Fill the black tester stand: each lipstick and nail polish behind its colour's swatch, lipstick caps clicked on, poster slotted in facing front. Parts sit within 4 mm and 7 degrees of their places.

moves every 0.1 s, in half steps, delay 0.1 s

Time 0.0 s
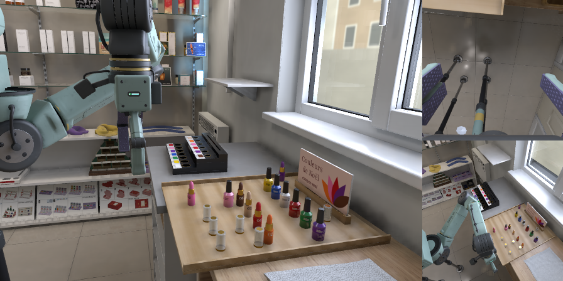C514 R472542374500600500533500406120e456505460

hold
B503502499
B509509495
B518518490
B527527485
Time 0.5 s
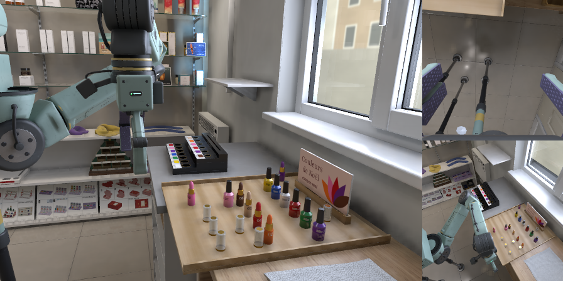C514 R473542376500600500532500405120e459505463

B535533482
B539536479
B540537478
B539536479
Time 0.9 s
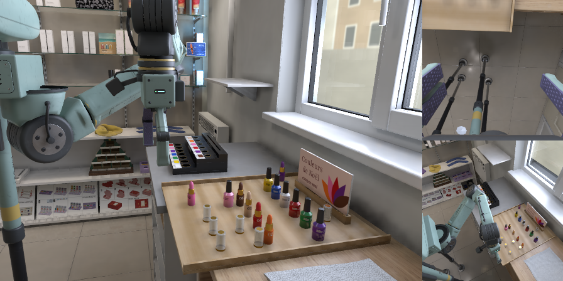C514 R483542388500600500526500403120e474505474

B535533481
B529528484
B521521488
B513512493
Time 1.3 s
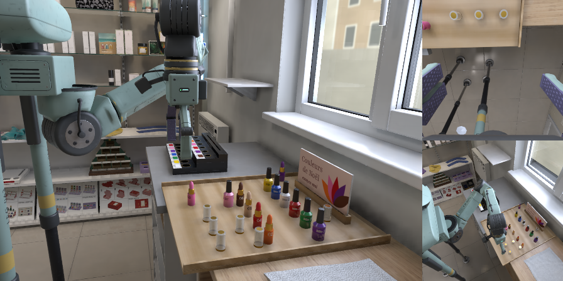C514 R491542397500600500522500402120e486505484

hold
hold
hold
hold
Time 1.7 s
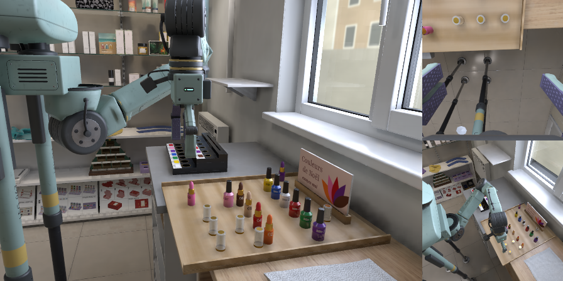C514 R491542397500600500521500402120e487505484

hold
hold
hold
R511506510500500500460
R526514522500500500460
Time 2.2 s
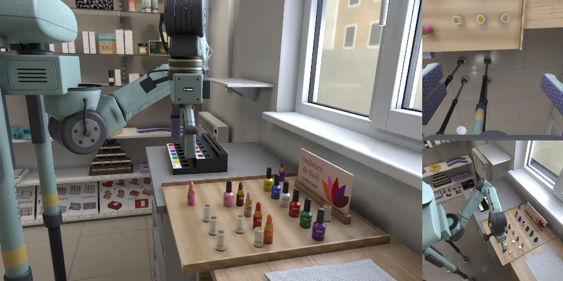C514 R492542397500600500521500402120e487505485

R546522539500500500460
R561530551500500500460
R572536561500500500460e473526546
R579538566500500500460e463512546
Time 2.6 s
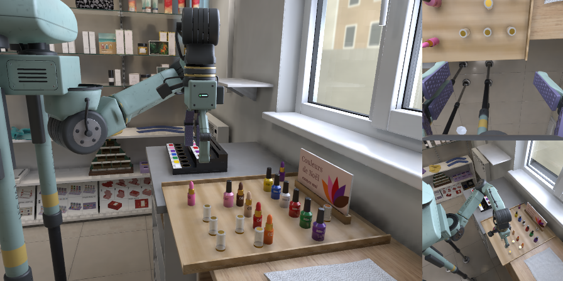C514 R502547406500600500521500402098e484512492

R580538568501498498460e469516540
R582540569501498498460e478526533
R580544568501500498460e474508527
R575546564e478504520
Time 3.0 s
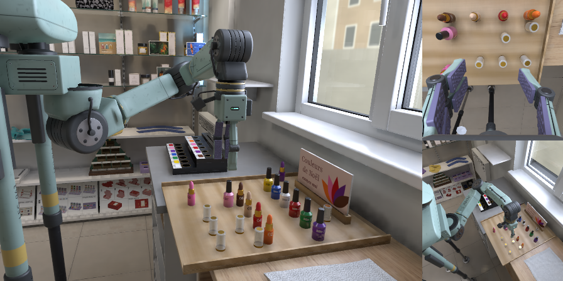C514 R516555419499600500522500402066e480516498

R559550550e488516517
R542554536
R523546519
R510532508
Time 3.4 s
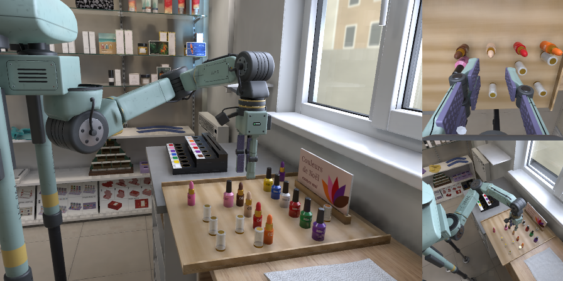C514 R529566430499600500521500402035e477521502

R502518501
hold
hold
hold
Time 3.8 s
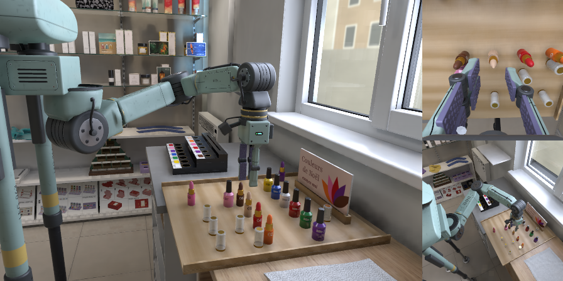C514 R530570430500600500521500402035e477522503

R500514500
R499530497
R499548497
R499558497e503524503
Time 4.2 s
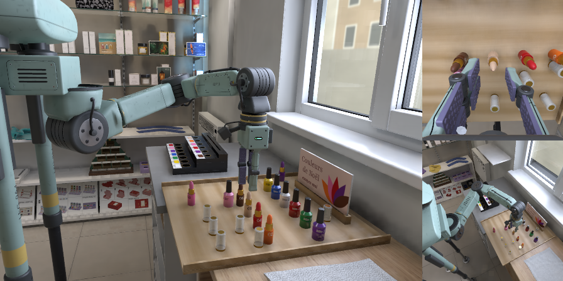C514 R529575430500600500521500402035e477525503

R500556500e501520504
R500548500
R500534500
R500522500
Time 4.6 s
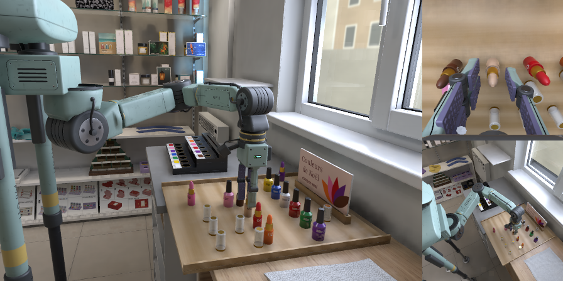C514 R530585430500600500521500402035e478529504

R500510500
hold
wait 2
R500500500500500500479
hold
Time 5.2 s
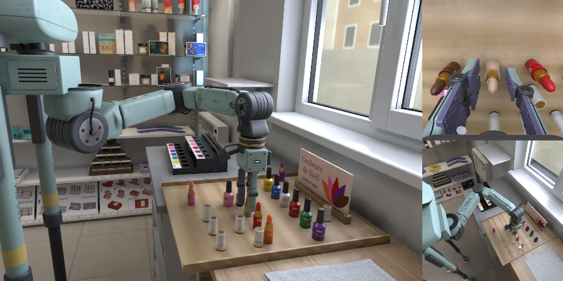C514 R530587430500600500521500402035e478530504

hold
hold
hold
hold
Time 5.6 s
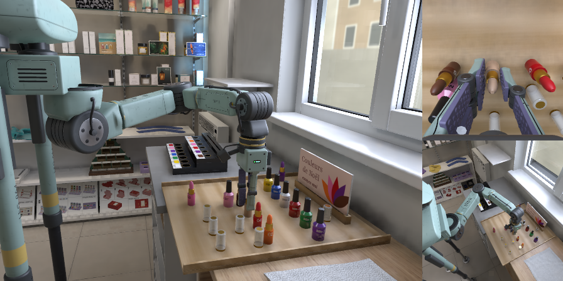C514 R530587430500600500521500402020e478530504

hold
hold
R500490500
R500474500
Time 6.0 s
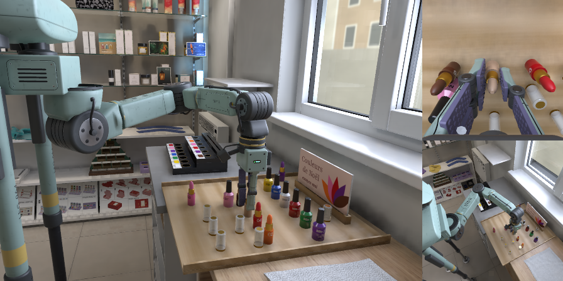C514 R530586430500600500521500402019e478529504

R499450504
R496424511e487460502
R493412533
R486418559
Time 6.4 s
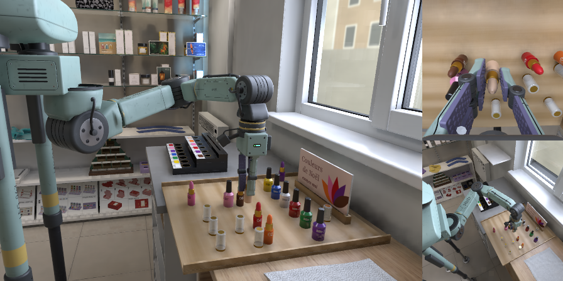C514 R529572433501600500521500402019e475523505

R477436583
R473454601e421484544
R472472611e404470543
R471486613e404476538
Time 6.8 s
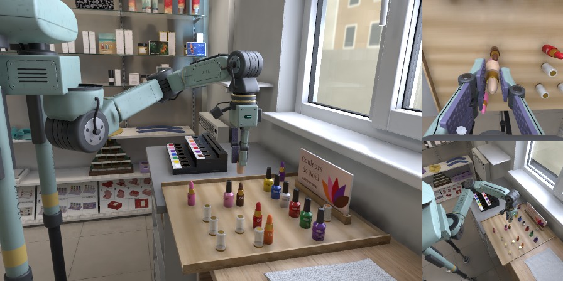C514 R523562452500600499521499402019e458518513

R471494613e412500535
R471498613e417510530
R471498613e412488520
R472496611e417484513
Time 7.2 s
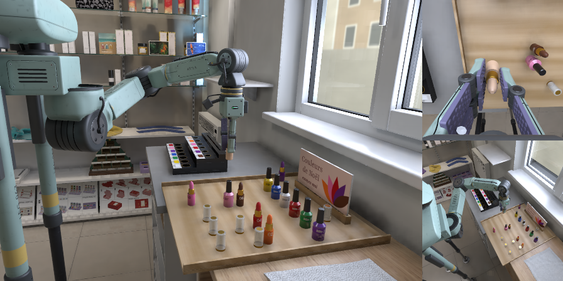C514 R517561475500600499521499402019e440518519

R470496615e421498513
R472498611e437514512
R470498615e440512509
R470498615e439488500
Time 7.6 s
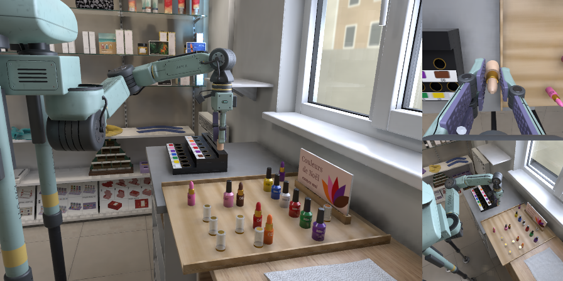C514 R512560496500600499521499402019e428518521

R470498615e446482496
R472496611e458494498
R471498613e466508501
R471498613e474510501
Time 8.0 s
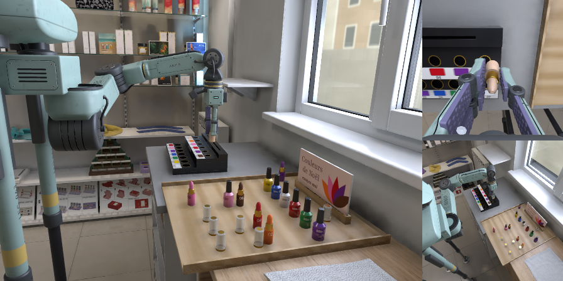C514 R504560522500600499521499402019e416518521

R470498615e483506500
R470498615
R472498611
R471496613e504504501
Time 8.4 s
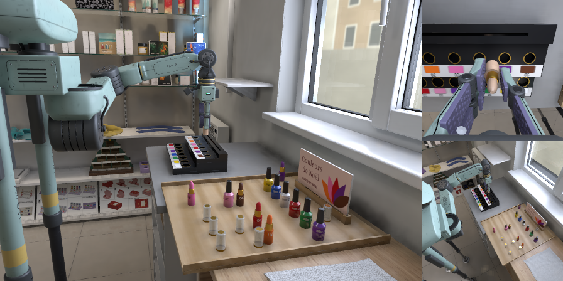C514 R498559546500600499521499402019e413520521

R472496615e513500500
R473498613e523500502
R474500612e530498500
R474502610
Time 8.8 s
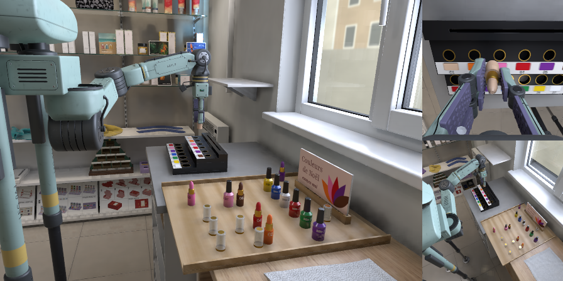C514 R491559569500600499521499402019e418520522

R476514598
R484532577
R492542548
R499540521
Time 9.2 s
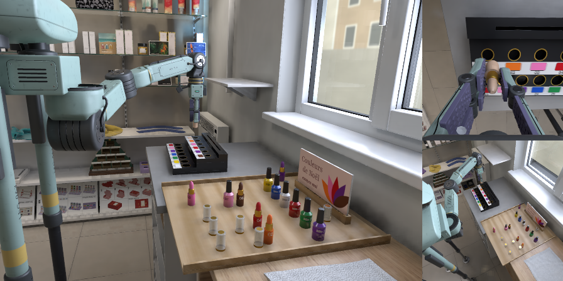C514 R486564585500600499521499402019e425523522

R502528505
hold
hold
hold
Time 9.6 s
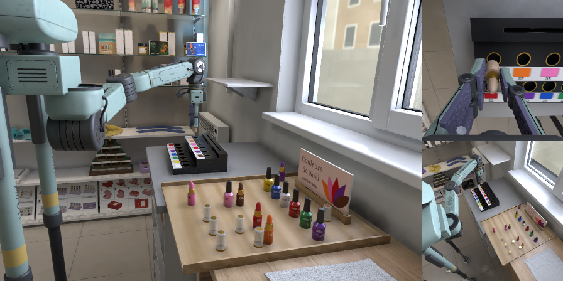C514 R487568586500600500521500402019e425525523

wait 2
R503502499
R503504497
R503506497
hold
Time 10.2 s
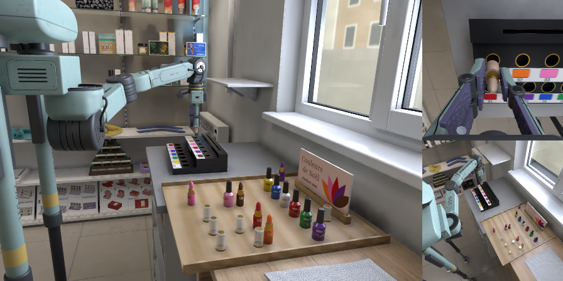C514 R487568586500600500521500402019e425526523

R502504501
R502506501
R500510500
R500510500
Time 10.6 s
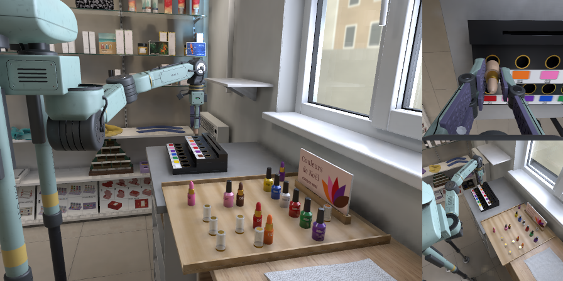C514 R487570586500600500521500402019e425527523

R500510500
R500510500
R500512500
R500512500e492498497
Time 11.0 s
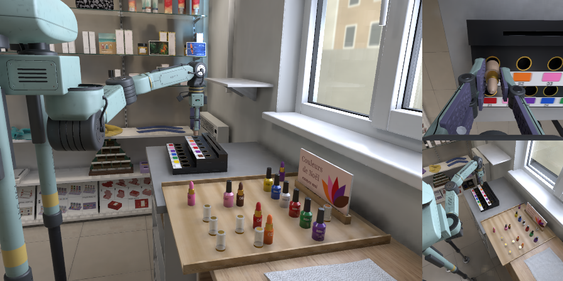C514 R487571586500600500521500402019e424527523

R500512500e492498497
R498510499
R500510500
R500510500
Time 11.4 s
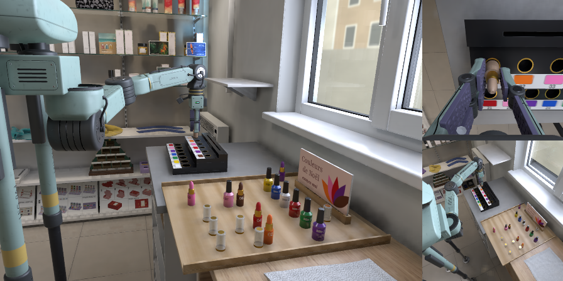C514 R487574586500600500521500402019e423528523

R500510500
R500510500
R500510500
R500512500
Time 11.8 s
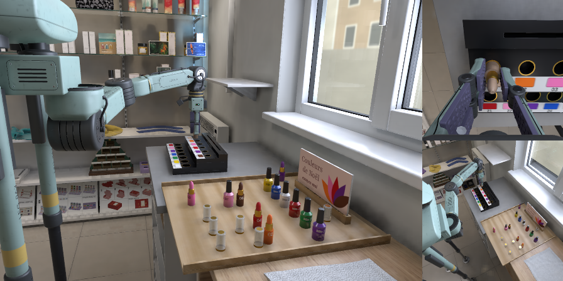C514 R487576586500600500521500402019e423529523

R500510500
R500508500
R500506500
hold
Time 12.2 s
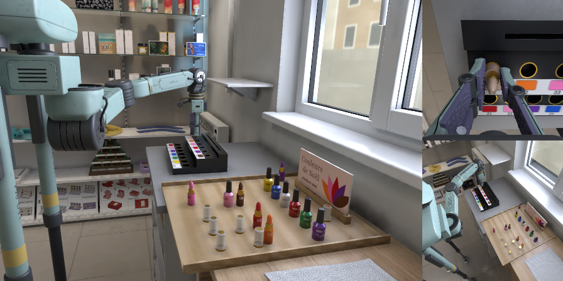C514 R487578586500600500521500402019e423530524

hold
R500502500500500500516
hold
hold
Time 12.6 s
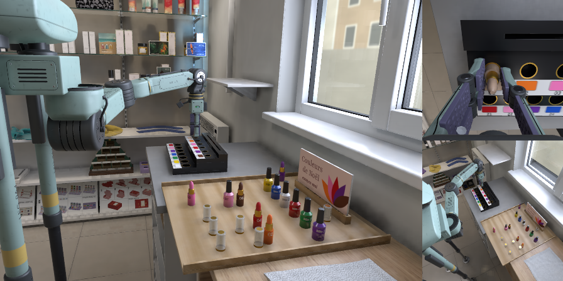C514 R487578586500600500521500402027e423530524

hold
hold
hold
R500490500
R500472500
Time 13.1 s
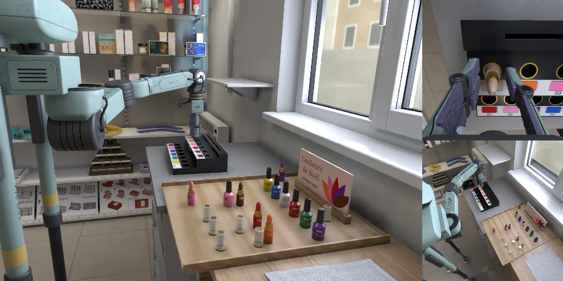C514 R487578586500600500521500402035e423530524

R501446498
R501420492
R507414468e497454490
R517428434e477458492
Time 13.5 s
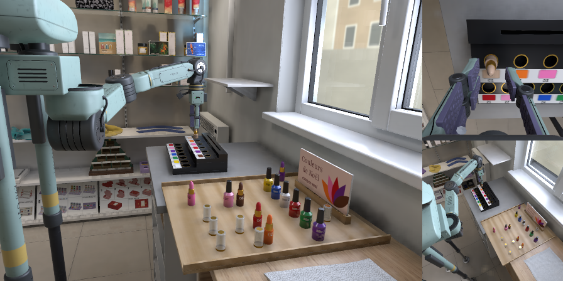C514 R487566584500600500521500402035e424526523

R525454405e462472493
R527482393e461490497
R530498385e465498498
R530502383e475502500
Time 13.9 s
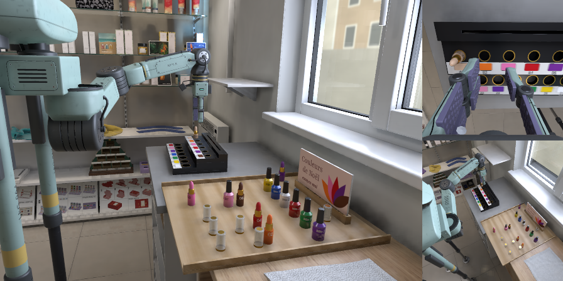C514 R494558562500600501521501402035e416519521

R530504383e484500498
R530506383e490500499
R530506383e501494498
R531506382
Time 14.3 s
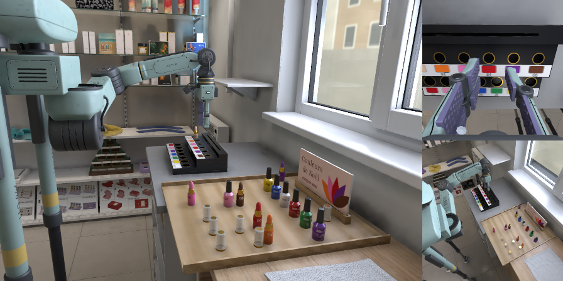C514 R500559538500600501521501402035e414519521

R530506383
R531506382e523494500
R531506382e530488498
R531504382e537486496
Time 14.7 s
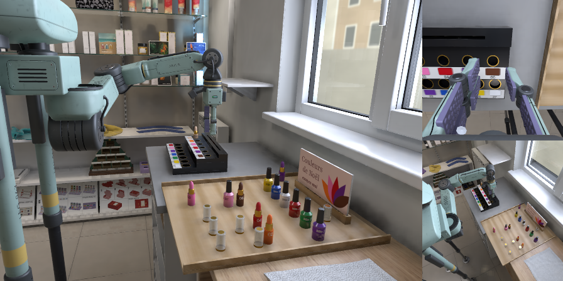C514 R506560514500600501521501402035e418517521

R531504382e544488496
R531504382e551486494
R530504383e558484491
R530506385e563484488
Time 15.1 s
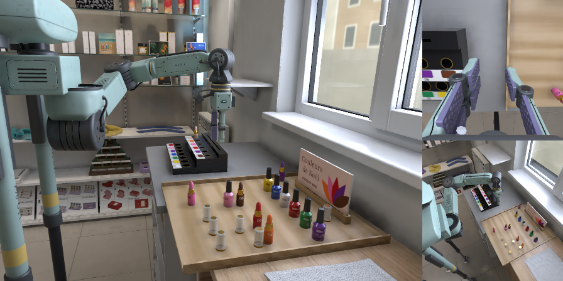C514 R513560490500600501521501402035e429513519

R530506383e569482484
R528504383e573482479
R528504385e577484474
R530504383
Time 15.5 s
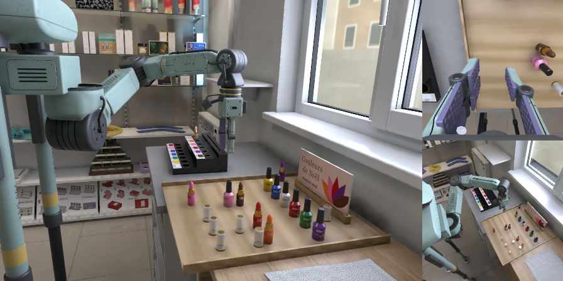C514 R519561467500600501521501402035e444509515

R530504383e596510468
R530504385e595514464
R530506385
R530506385
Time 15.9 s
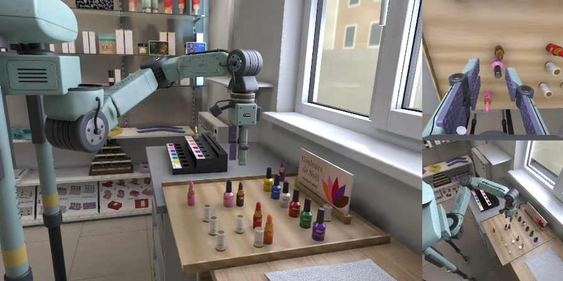C514 R526562443500600501521501402035e464510507

R530504383e591506439
R530504383e593518433
R530506385
R529508387
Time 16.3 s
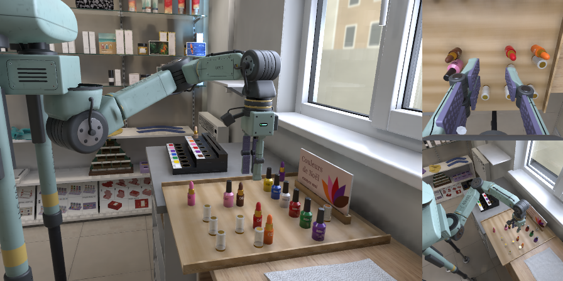C514 R532564418499600500521501402035e483512493

R524516400
R520530420e546508440
R514538448e531512460
R509538474e515510482
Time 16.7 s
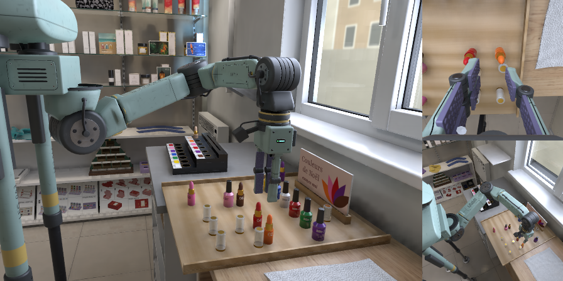C514 R536568402499600501521501402035e492513482

R505528493e505510498
R500512500e501506503
hold
hold
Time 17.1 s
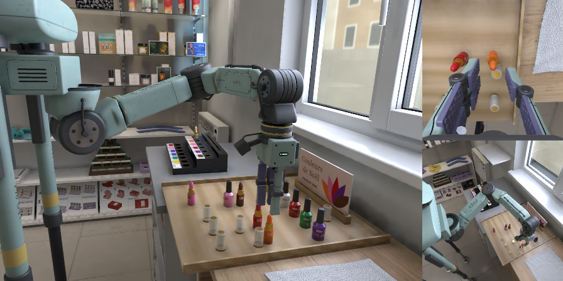C514 R537572400500600500521500402035e495515480

hold
R500512500
R500526500
R500542500
R501550498
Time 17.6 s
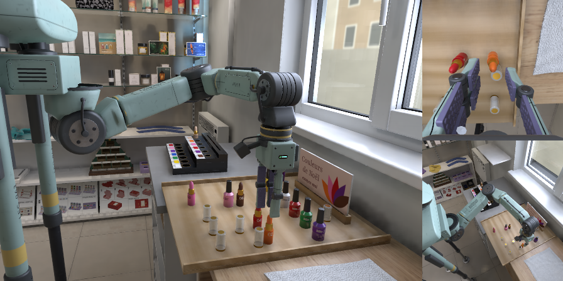C514 R537576400500600500521500402035e495517480

R501548498
R500540500
R500528500e502508501
R499518502
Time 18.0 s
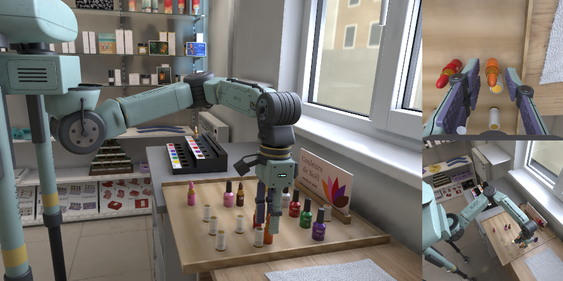C514 R537585400500600500521500402035e496521481

R500508500
hold
hold
R500500500
R500500500500498500479
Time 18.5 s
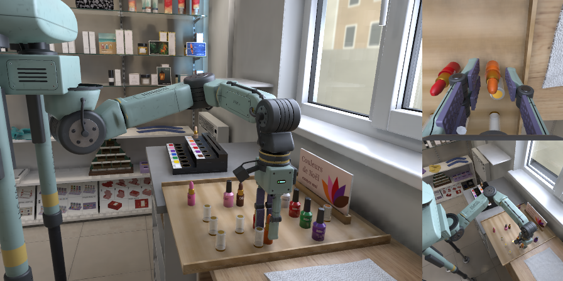C514 R537587400500600500521500402035e496521481

hold
hold
hold
hold
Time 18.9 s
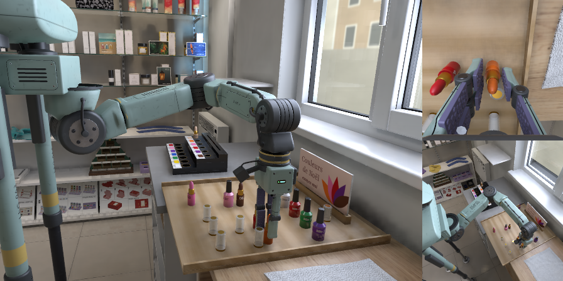C514 R537587400500600500522500403020e496521481

hold
R500498500
R500484500
R499464502
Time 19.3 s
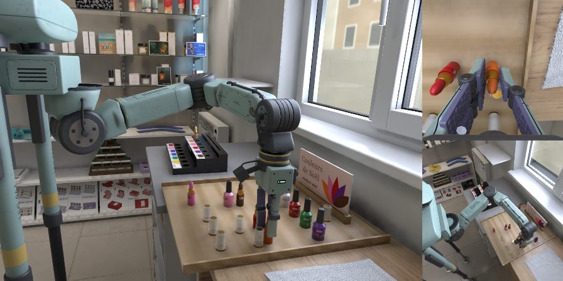C514 R537586400500600500522500402019e496521481

R498438506
R497420516e483460505
R491412537e469456521
R485416560e456462540
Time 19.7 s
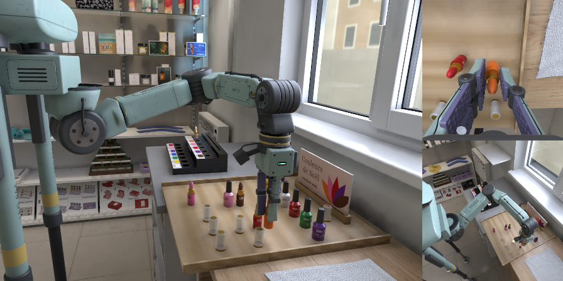C514 R537573402500600500522500402019e492514483

R477436583e446476557
R476456598e438488567
R474474605e433498570
R472484609e429506568
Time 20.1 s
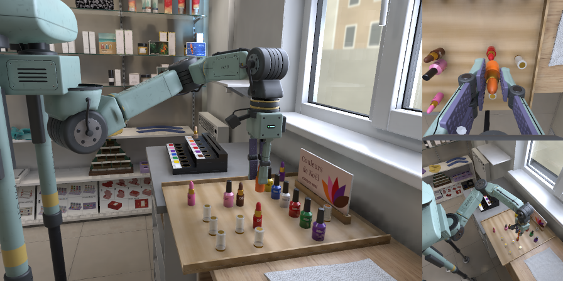C514 R532560420501600500522499402019e480511496

R471494613e423512568
R472500609e423516562
R472504611e423522558
R472502609e423522551
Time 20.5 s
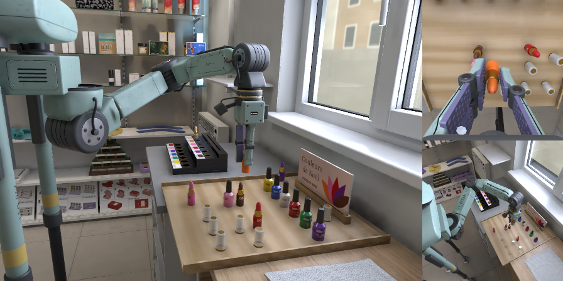C514 R526559443501600500522499402019e463514510

R472504609e421520544
R471504613e420524540
R472504611e419516533
R472502611e412490522
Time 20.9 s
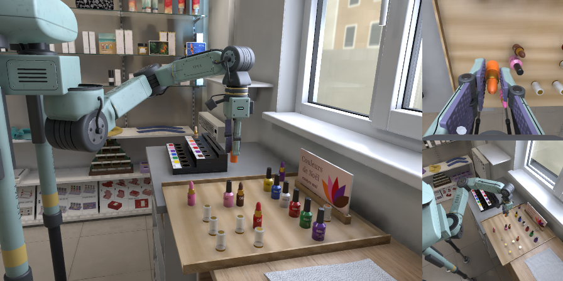C514 R520560465500600499522499402019e446519518

R472502611e414486516
R470502610e425502514
R472504611e436516514
R472504609e437498505
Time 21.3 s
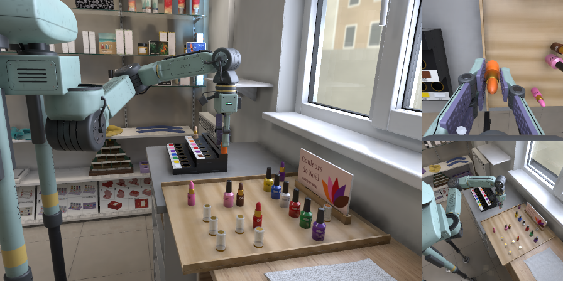C514 R513560488500600499522499402019e429519521

R471502613e437484499
R472500609e448490499
R472502609e457506502
R472504609e465514503
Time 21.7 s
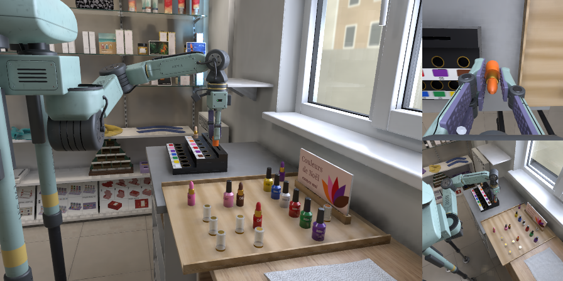C514 R507561511500600499522499402019e418518521

R471504613e471516503
R472502609e478510501
R472502611e485508501
R472504611e491508501
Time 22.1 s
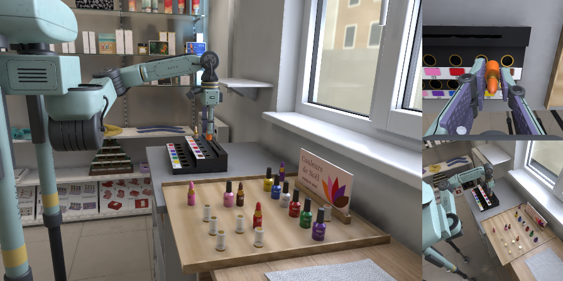C514 R501561534500600499522499402019e413521521

R471504613e497508501
R472504611e506506502
R472506609e512506502
R477512602e518506502
